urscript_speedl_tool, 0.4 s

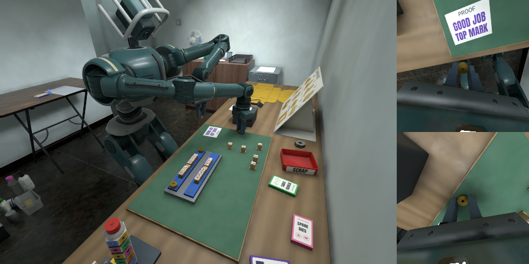R 201 481 823, 0 100 0, 40 0 -92, 24. L 4 429 911, 0 100 0, -79 0 -61, 23. Base. Camera 511, -1 51 86, 100 2 0

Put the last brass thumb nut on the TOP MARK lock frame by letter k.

speedl(in_tool([-0.053, 0.039, -0.046, 0.00, 0.00, -0.38]), a=5) # right
rq_move(255) # right
speedl(in_tool([0.000, 0.000, 0.000, 0.00, 0.00, 0.00]), a=5) # left
rq_move(254) # left
set_base([0.000, 0.000, 0.000])
